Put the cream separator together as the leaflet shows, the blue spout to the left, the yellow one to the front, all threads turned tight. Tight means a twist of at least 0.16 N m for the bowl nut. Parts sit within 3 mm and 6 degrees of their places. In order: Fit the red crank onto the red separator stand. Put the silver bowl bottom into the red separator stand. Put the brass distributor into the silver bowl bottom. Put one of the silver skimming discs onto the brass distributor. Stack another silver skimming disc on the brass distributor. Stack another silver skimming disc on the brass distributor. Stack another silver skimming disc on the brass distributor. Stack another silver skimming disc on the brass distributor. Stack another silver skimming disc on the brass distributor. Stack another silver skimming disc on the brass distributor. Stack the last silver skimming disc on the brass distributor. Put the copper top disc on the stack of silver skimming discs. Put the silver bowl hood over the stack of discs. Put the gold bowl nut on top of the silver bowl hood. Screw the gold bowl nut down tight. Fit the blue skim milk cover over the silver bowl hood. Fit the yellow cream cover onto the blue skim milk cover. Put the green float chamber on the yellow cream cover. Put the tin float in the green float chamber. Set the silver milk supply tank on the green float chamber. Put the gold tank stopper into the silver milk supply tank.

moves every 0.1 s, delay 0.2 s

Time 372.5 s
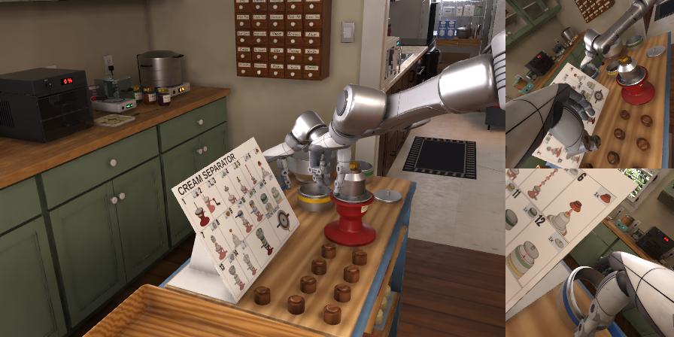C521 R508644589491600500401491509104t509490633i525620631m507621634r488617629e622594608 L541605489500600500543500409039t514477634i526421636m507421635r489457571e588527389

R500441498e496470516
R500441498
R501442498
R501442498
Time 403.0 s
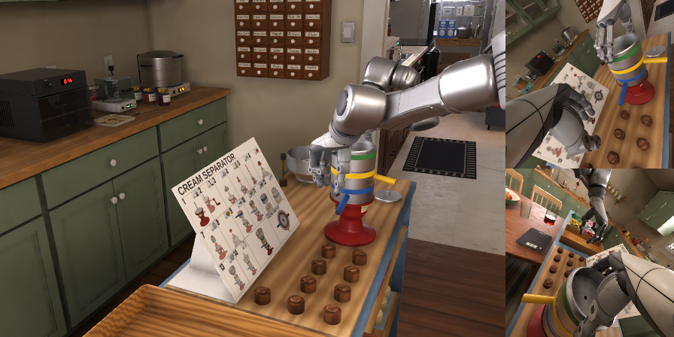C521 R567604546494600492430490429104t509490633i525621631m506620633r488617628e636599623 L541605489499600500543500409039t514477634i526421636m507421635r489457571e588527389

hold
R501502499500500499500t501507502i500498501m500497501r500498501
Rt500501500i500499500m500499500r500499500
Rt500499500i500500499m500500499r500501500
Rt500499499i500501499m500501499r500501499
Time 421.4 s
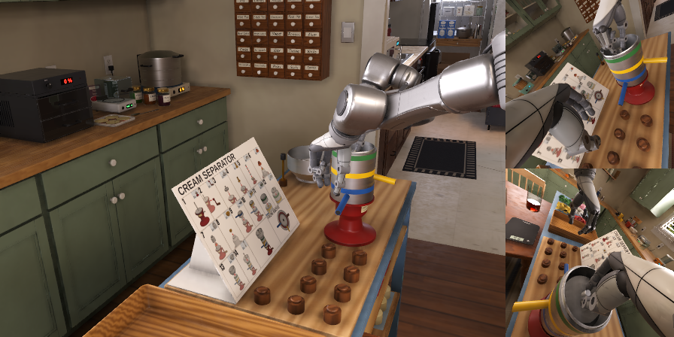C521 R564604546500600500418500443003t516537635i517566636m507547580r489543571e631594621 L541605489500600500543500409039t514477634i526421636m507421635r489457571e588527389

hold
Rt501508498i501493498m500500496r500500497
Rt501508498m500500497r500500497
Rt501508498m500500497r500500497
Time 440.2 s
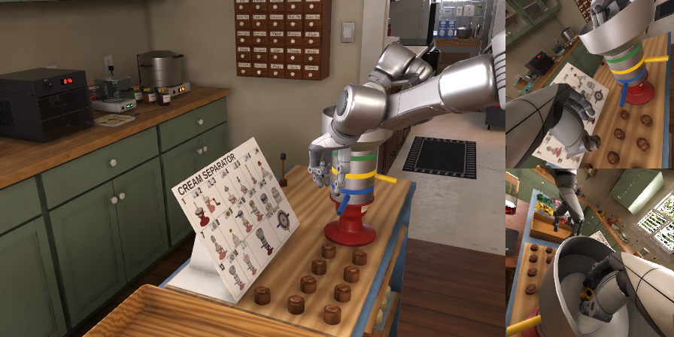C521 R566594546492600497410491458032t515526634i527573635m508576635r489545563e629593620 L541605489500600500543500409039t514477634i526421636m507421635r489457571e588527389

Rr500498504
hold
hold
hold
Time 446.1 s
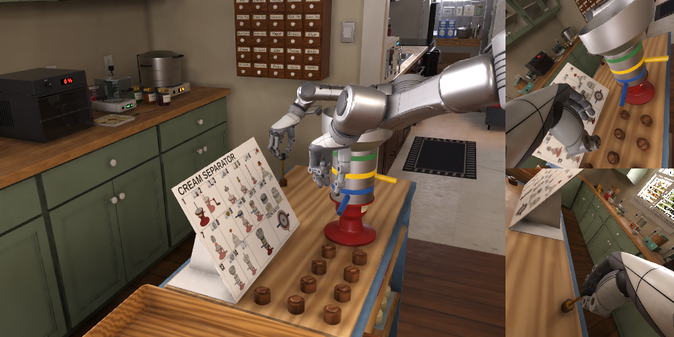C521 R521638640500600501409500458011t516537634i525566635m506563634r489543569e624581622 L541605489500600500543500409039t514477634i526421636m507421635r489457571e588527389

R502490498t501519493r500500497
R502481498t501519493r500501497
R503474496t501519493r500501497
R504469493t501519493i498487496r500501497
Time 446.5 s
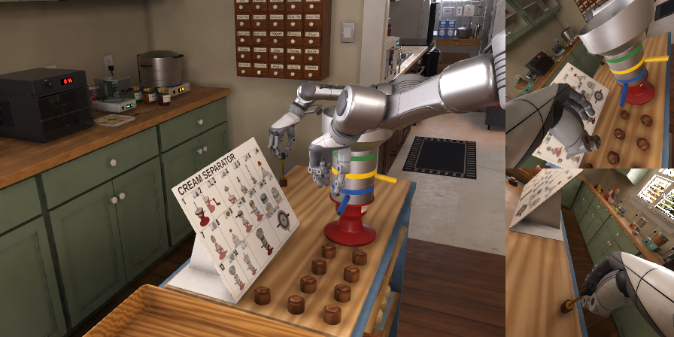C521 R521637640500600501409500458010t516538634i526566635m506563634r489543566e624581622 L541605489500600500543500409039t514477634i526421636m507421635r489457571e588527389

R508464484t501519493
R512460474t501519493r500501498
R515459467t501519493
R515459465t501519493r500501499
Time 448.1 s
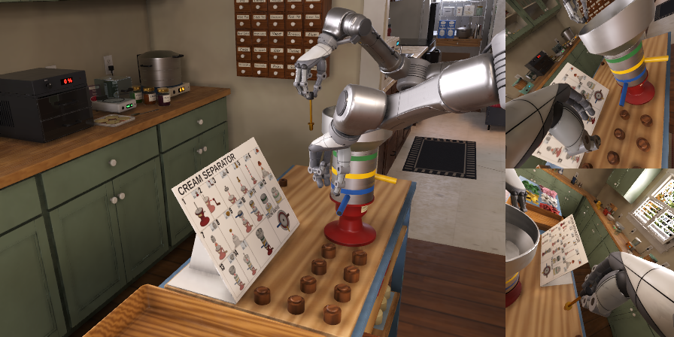C521 R541573597499600501409500458010t516538634i526565636m507562635r489546560e630569634 L541605489500600500543500409039t514477634i526421636m507421635r489457571e588527389

R515460463t500519493
R515461462t500519493i497487495
R517465460t500519493
R518471456t500519493e494474496
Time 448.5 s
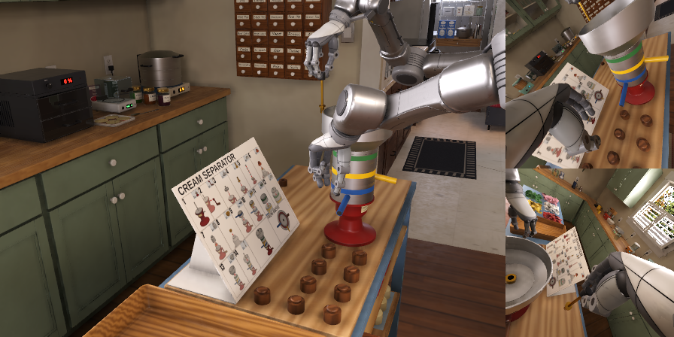C521 R548555583500600501409500457010t516538634i526565636m507562635r489546560e625559630 L541605489500600500543500409039t514477634i526421636m507421635r489457571e588527389

R520480452t499519493i498487495e498475499
R521489451t499519493e496484495
R521502450t499519493e494498493
R519516453t499519493
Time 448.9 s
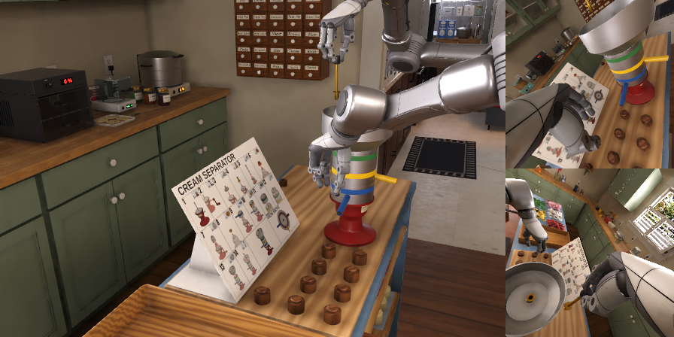C521 R555543566500600501409500458010t516538634i525565636m507562635r489546560e620548626 L541605489499600499543500409039t514477634i526421636m507421635r489457571e588527389

R515531464t499519493
R510541477t499519493
R506540488t499519493
R502531495t499519493
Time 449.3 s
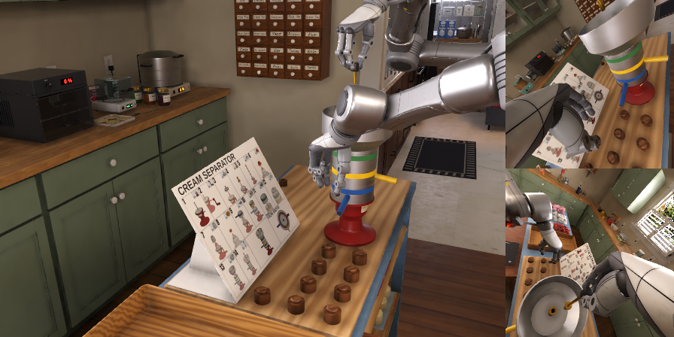C521 R564548548500600501409500458010t516538634i526565635m507562635r489546560e616549620 L541605489500600500543500409039t514477634i526421636m507421635r489457571e588527389

R501518497t499519493
R501507497t499519493
Rt499519493
Rt499519494m500494498
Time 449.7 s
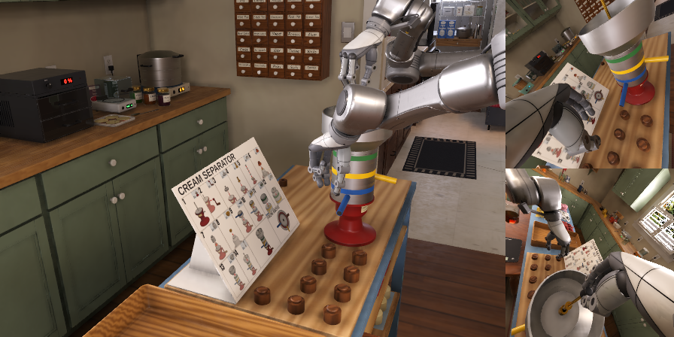C521 R565561545500600500410500457010t516538634i526565635m507562635r489546560e617559621 L541605489500600499543500409039t514477634i526421636m507421635r489457571e588527389

Rt499518494
Rt499519493
R499501499t499519493
Rt499518493
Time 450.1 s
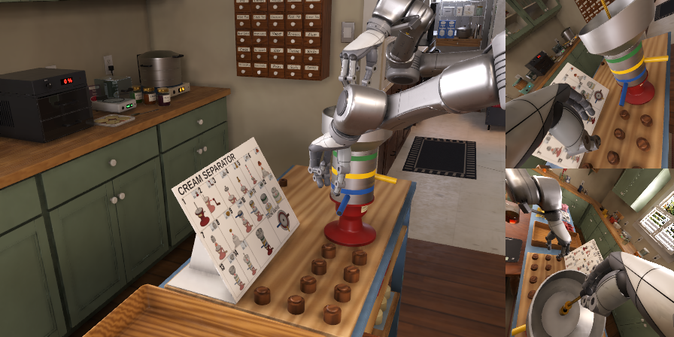C521 R565562545500600500410500457010t516537634i526565635m507562635r489546560e617559621 L541605489500600500543500409039t514477634i526421636m507421635r489457571e588527389

Rt498518493
Rt498518493
Rt498519493
Rt498519493
R501502499500500501500t498519493
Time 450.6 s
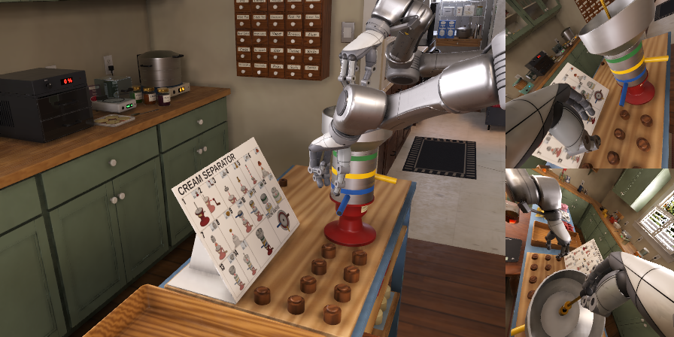C521 R565562545500600500410500457010t516537634i526565635m507562635r489546560e617559621 L541605489500600500543500409039t514477634i526421636m507421635r489457571e588527389

R503504500500500502500t498519493
R504505501501500504500t498519493
R504505502501500504500t498519493
R503504501500500503500t498519493
R502503499t498519493
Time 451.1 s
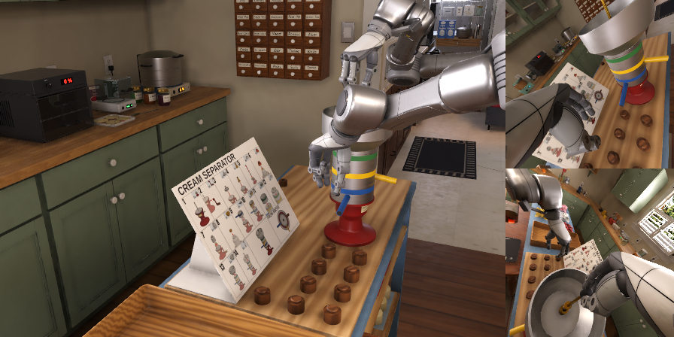C521 R565563546497600501410498457010t516537634i526565635m507562635r489546560e619561622 L541605489500600500543500409039t514477634i526421636m507421635r489457571e588527389

Rt498519493
Rt498519494i497487495
Rt498519494
Rt498519494
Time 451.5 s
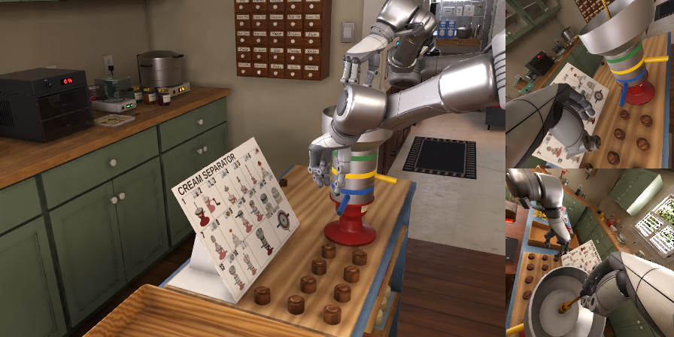C521 R566564546494600500410495457010t516537634i526565635m507562635r489546560e620562623 L541605489500600500543500409039t514477634i526421636m507421635r489457571e588527389

R500500498t498519493
R499501498t498518493i498487495
R499502498t498518494m500495498
R500504498t498517494
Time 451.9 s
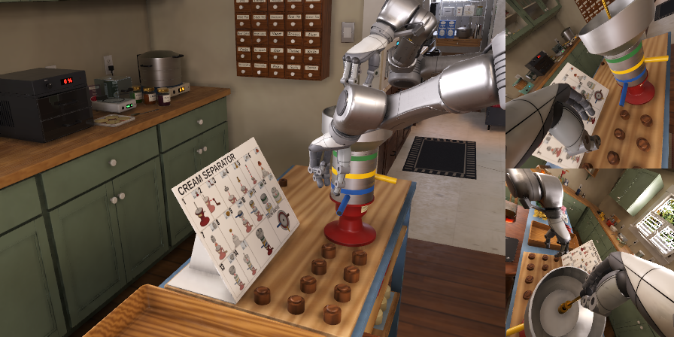C521 R566564546495600500410495457010t516537634i525565635m507562635r489546560e620562623 L541605489500600500543500409039t514477634i526421636m507421635r489457571e588527389

R500504498t498518493
R501504498t498519493
R501504498t498519493
Rt498519493
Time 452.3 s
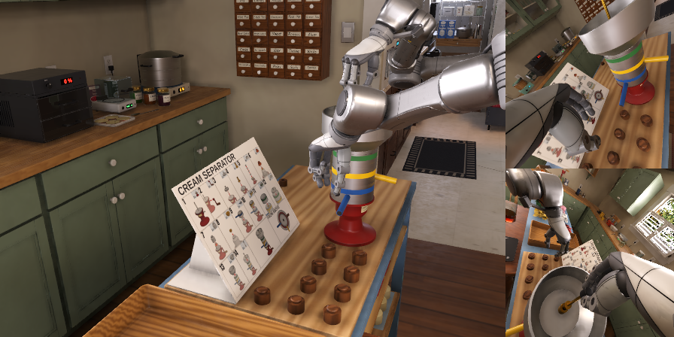C521 R566565546495600500410495457010t516537634i526565635m507562635r489546560e620563623 L541605489500600500543500409039t514477634i526421636m507421635r489457571e588527389

Rt498519493
Rt498519493
Rt498519493
Rt498519493
Rt497519493
Rt497519493
Rt497519493
Rt497519493
Rt497519493
Rt497519493
Rt497519493
R500503497t497519494m499494498
R500506497t497519494
R501508498t497519493
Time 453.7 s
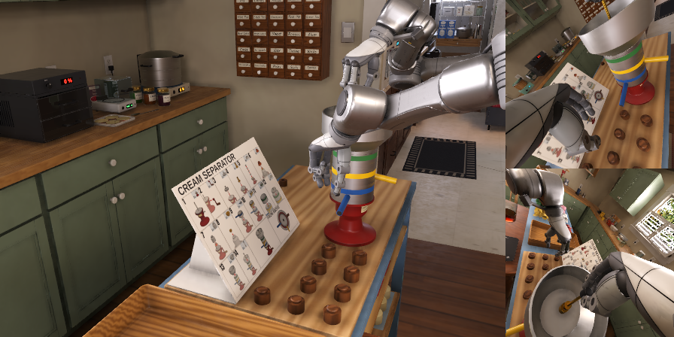C521 R566566546495600500410495457010t516537634i526565635m507562635r489546560e620564623 L541605489500600500543500409039t514477634i526421636m507421635r489457571e588527389

R501507499t497518493
R500506499t497517494m500495498
R500505498t497517494m500496498
Rt497518494m500495498
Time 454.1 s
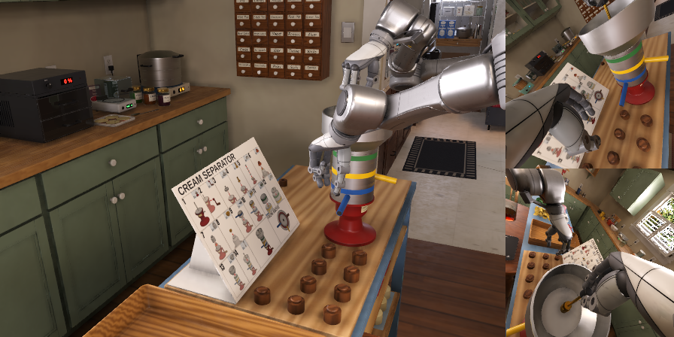C521 R566569546495600500410495457010t516537634i526565635m506562635r489546560e621566623 L541605489500600500543500409039t514477634i526421636m507421635r489457571e588527389

Rt497518493
Rt497519493
Rt497519493i498487495
Rt496519494
R501501498t498509497i499493498m500497499
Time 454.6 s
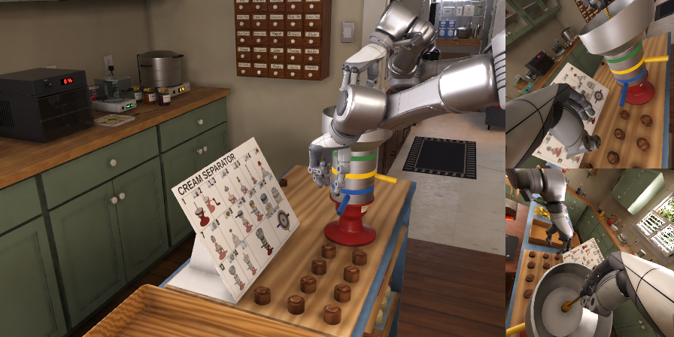C521 R566570546495600500410495457010t516537634i526565635m506562635r489546560e621567623 L541605489500600500543500409039t514477634i526421636m507421635r489457571e588527389

Rt500499500i499500500m500499500
Ri499501500m500501500
hold
Rt500500499i500501500m500502500
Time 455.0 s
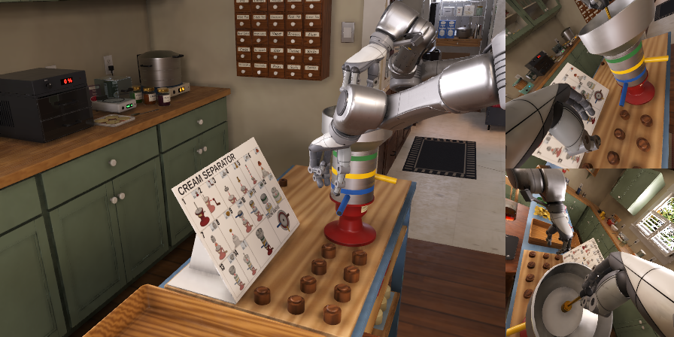C521 R566570546494600500410495457012t516535634i526565636m506562635r489546560e621567623 L541605489499600500543500409039t514477634i526421636m507421635r489457571e588527389

Rt500499500i500501500m500502500
Rt499495500i500505500m500506500r500500501
Rt499491500i500509499m500511499r500498505
Ri500508500m500510500r500499506
Rt499496500i500504500r500499506
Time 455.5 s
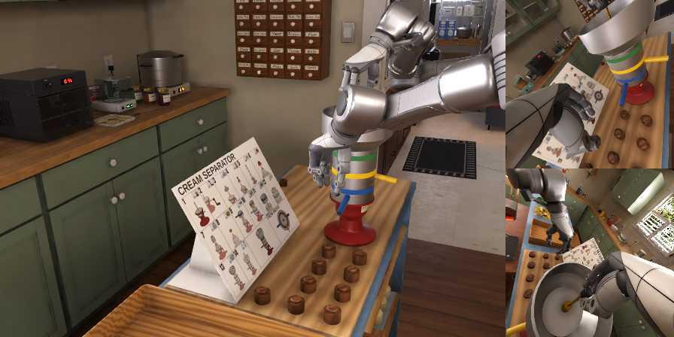C521 R566570546495600500410495457020t516532634i526569636m506567635r489546561e621567623 L541605489500600500543500409039t514477634i526421636m507421635r489457571e588527389

Rr500499506
Rr500499505
hold
hold
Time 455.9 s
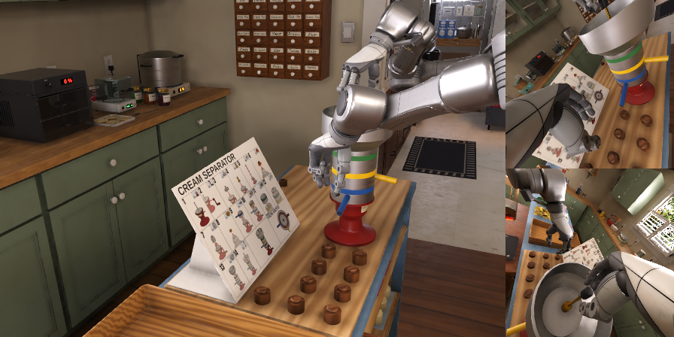C521 R566570546495600500410495457033t515526634i526575635m506575635r489544569e621567623 L541605489500600500543500409039t514477634i526421636m507421635r489457571e588527389

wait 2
R500493498
R500480498
R503468501
R507462507
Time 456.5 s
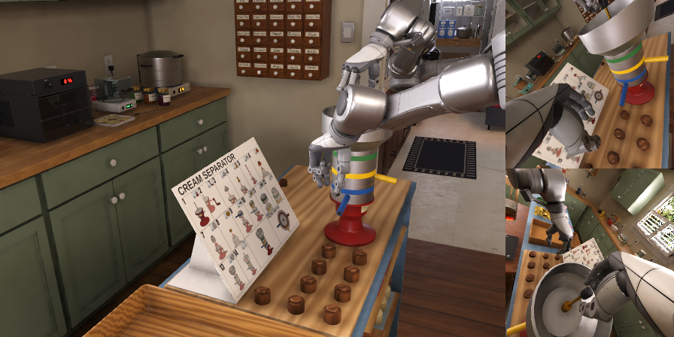C521 R566569546494600500410495457033t515526634i526575635m506575635r489544571e621566623 L541605489500600500543500409039t514477634i526421636m507421635r489457571e588527389

R514470518500501500500
R523489531500502499500
R529505540500502498500
R531511543500502498500e543519539
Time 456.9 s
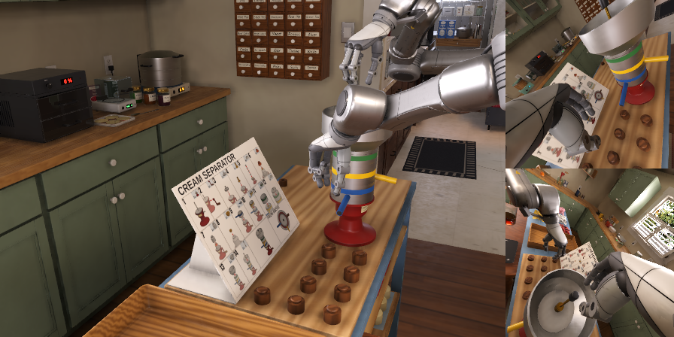C521 R568555550494600501409495458032t515527634i526575635m506575635r489544571e621556626 L540605489500600500543500409039t514477634i526421636m507421635r489457571e588527389

R531512543500502498500e546519536
R530512542501502498500
R531511541501502498500
R531511541500502498500
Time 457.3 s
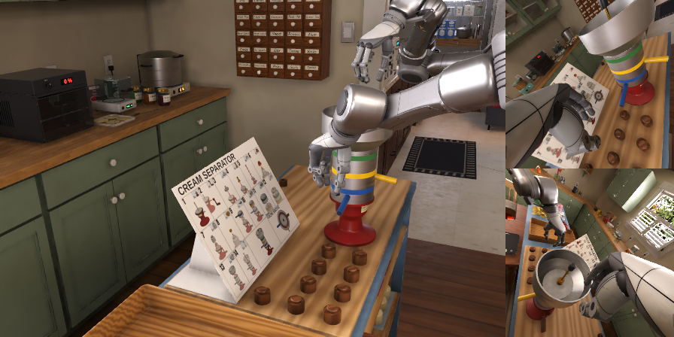C521 R580558568496600500408496461032t515527634i526575635m506575635r489544571e634562639 L541605489500600500542500409039t514477634i526421636m507421635r489457571e588527389

R530511541500502497500
R529511540501502497500e558514524
R525509533501502498500
R519507524
